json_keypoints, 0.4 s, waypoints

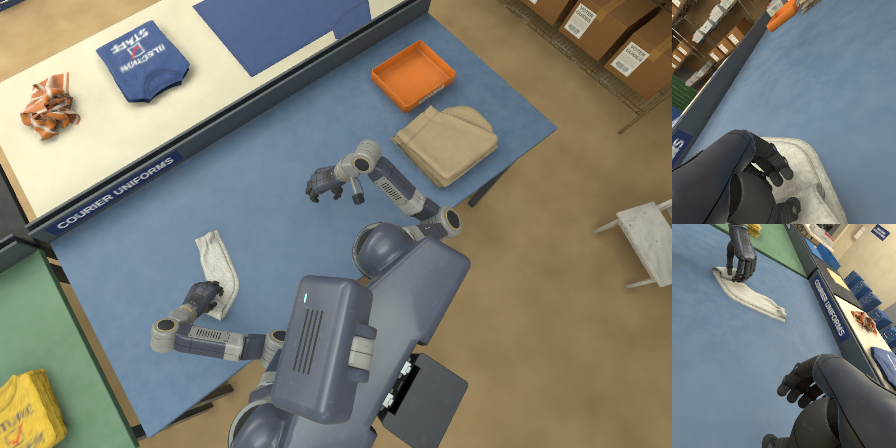R 332 -346 973, 0 0 -100, 79 61 0, 44, tips 15 17 124, 21 76 125, 4 76 125, -13 77 122, -28 79 109. L 468 93 834, 4 -8 -100, -22 97 -9, 20, tips 15 -31 124, 21 -65 125, 4 -66 125, -13 -63 122, -28 -65 109. Base. Camera 44 10 2016, 19 -27 -94, -83 -55 -1
{"right": {"points": [332.7, -346.6, 1093.0, 307.0, -365.6, 973.0, 357.7, -326.9, 973.0], "thumb": [15.2, 17.3, 124.5], "index": [21.2, 75.9, 125.3], "middle": [4.1, 76.3, 125.4], "ring": [-12.5, 76.9, 122.1], "little": [-27.7, 78.6, 108.9]}, "left": {"points": [463.5, 103.1, 953.0, 463.5, 112.4, 831.8, 472.4, 73.9, 835.3], "thumb": [15.2, -30.7, 123.8], "index": [21.2, -65.0, 124.8], "middle": [4.0, -65.7, 125.1], "ring": [-12.5, -62.9, 121.8], "little": [-28.0, -65.0, 109.3]}, "base": [0.0, 0.0, 0.000]}

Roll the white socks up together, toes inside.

{"right": {"points": [332.8, -346.6, 1093.0, 307.1, -365.7, 973.0, 357.9, -326.8, 973.0], "thumb": [15.3, 17.1, 124.5], "middle": [4.1, 76.2, 125.4], "ring": [-12.5, 77.1, 122.1], "little": [-27.6, 78.5, 108.9]}, "left": {"points": [463.1, 107.0, 952.3, 463.2, 114.1, 830.7, 472.5, 73.5, 835.5], "thumb": [15.1, -28.0, 123.9], "index": [21.2, -65.1, 125.7], "middle": [4.0, -65.3, 125.0], "ring": [-12.5, -66.0, 121.7], "little": [-27.9, -68.2, 109.0]}, "base": [0.1, 0.2, 0.000]}
